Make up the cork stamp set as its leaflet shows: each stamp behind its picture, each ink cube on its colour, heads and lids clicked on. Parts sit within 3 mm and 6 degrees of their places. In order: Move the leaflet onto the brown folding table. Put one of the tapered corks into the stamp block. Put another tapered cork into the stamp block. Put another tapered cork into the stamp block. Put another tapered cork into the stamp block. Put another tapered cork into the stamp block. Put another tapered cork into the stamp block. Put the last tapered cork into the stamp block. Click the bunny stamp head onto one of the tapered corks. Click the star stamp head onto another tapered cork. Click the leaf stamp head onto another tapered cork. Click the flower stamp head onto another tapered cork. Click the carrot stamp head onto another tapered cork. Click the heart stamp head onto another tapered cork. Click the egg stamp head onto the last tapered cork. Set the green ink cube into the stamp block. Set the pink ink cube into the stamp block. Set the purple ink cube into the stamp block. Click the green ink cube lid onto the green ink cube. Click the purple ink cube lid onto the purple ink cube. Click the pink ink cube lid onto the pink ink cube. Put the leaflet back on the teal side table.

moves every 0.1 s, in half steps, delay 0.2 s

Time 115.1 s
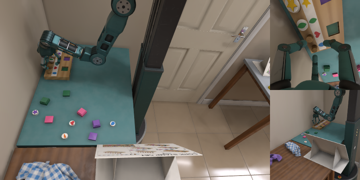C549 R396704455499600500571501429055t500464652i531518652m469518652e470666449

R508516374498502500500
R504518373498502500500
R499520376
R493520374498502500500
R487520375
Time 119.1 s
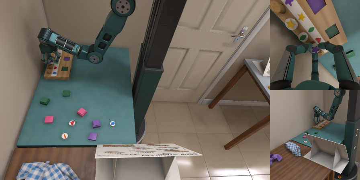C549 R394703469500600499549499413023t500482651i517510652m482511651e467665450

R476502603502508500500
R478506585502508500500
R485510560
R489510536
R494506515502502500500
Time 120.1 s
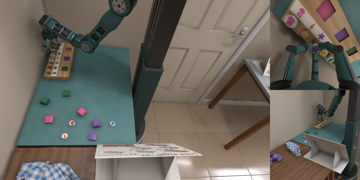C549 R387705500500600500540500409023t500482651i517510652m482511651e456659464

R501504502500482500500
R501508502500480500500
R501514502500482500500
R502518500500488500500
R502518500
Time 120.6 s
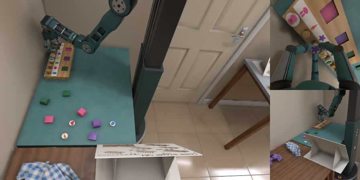C549 R387706500500600500551500414023t500482651i517510652m482511651e457660464

R500518500
R500520498
R502522499
R502526499
hold
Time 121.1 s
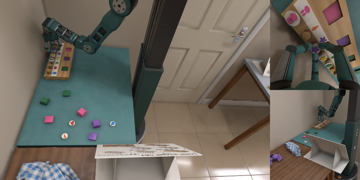C549 R387709500500600501554501416023t500482651i517510651m482511651e458660464

hold
hold
R502510499t500519490i476486485m524487486
R502506499t500507497i491495496m509495496
R502502500t500499500i500500501m500500501
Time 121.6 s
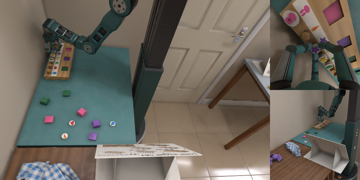C549 R387710500500600501554501416023t500482651i517510651m482511651e459660464

R500498500t500499500i501500500m499500500
R500494500t500499500i501501500m499501500
R500490498t500498499i501501499m499501499
R505476489500496502500t500493500i505503500m496503500
R509464473500490502500t500486500i511507500m489506500
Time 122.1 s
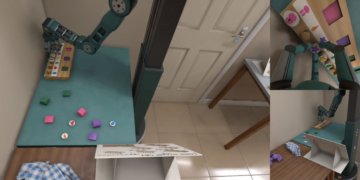C549 R387709500500600500554500416028t500479652i519511652m479512652e459660464

R517470449500482500500t500487501m489506501
R526484424500474498500m493504501
R533494403500466500500m498501501
R536500392498460500500i502501500
R539504386498458500500
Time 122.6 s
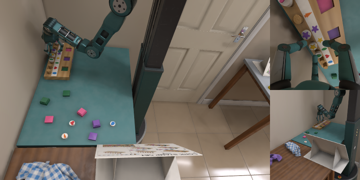C549 R392703487500600501567501426054t500465652i530517652m469518652e464664459

R539506386498460500500
R538508384499460498500
R538510386499458498500
R538512386498458500500
R538512384498460500500
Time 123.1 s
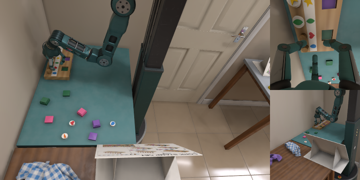C549 R403704455500600501590500457055t500464652i531518652m469518653e480669450

R538510384498460500500
R538510384498458500500
R538512384498458500500
R538512386498460500500
R538512384498460500500
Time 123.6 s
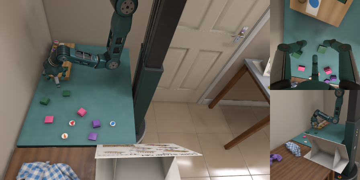C549 R414707424499600501600501496055t500464652i531518652m469518653e489670447

R536512383498460500500
R536514383498458500500
R536514383498458500500
R538514384499460498500
R539516382499460498500
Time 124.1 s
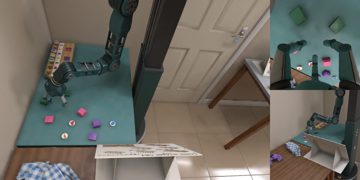C549 R425710393499600501594500534055t500464652i531518652m469518653e489670443

R539516382498458500500
R536516385498460500500
R533514397498464500500
R528514414496470499500
R518514438496478499500
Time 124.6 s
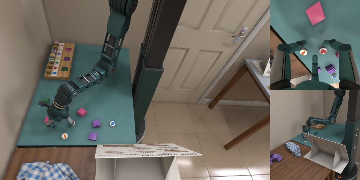C549 R436714362499600501574499567055t500464652i531518652m469518653e484667430

R509514463498486500500
R504508483
hold
R500500500
hold
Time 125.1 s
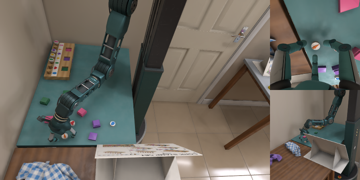C549 R440718350500600500564500577055t500464652i531518652m469518653e482664421

R500502500t500502500i498499500m503498500
R501512502t500508500i493496500m507496500
R503522503t500512500i490494500m511494500
R501522502t500512500i490494500m511494500
R502516500t500511500i490494500m510494500
R500510500t500505500i496498500m505497500
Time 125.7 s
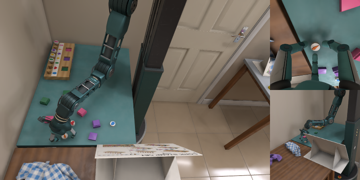C549 R440720350500600500564500577042t500471652i526515652m475514653e483665422

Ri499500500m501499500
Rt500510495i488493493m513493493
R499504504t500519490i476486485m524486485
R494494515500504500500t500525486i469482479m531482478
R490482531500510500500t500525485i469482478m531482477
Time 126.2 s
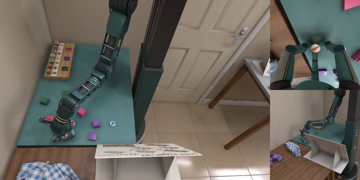C549 R441722350500600500564500577026t500480652i519511652m482510652e483665422

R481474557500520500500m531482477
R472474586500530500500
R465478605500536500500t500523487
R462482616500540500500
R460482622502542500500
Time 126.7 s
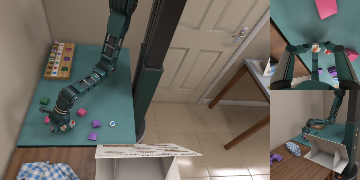C549 R436717362500600499574501567022t500482651i519511651m484509651e485667430

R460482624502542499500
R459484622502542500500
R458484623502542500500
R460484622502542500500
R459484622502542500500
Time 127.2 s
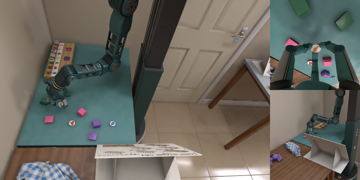C549 R427713392500600499593500537023t500482651i519511652m484509651e490670444

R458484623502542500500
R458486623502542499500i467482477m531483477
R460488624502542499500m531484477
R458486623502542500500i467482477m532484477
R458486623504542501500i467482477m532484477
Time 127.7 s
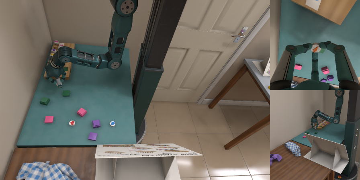C549 R415709425500600499600500498023t500482651i519511652m484509651e491671448

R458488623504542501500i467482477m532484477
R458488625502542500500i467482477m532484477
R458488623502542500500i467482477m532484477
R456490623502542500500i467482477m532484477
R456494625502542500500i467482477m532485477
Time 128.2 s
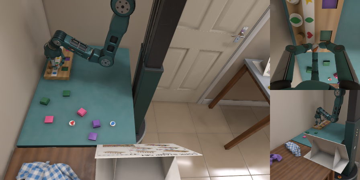C549 R403705462500600499590499456023t500482651i519511652m484509651e481669451

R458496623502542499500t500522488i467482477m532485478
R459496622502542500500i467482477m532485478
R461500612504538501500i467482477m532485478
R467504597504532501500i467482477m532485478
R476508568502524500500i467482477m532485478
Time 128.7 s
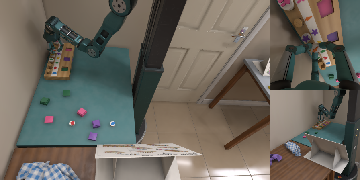C549 R393703492500600499568499427023t500482651i519511652m484509651e463663462

R485510542502514500500i467482477m532485478
R491506518502506500500i467482477m533485478
R497502503i467482477m533486478
Ri467482477m533486478
Ri467482477m533486477
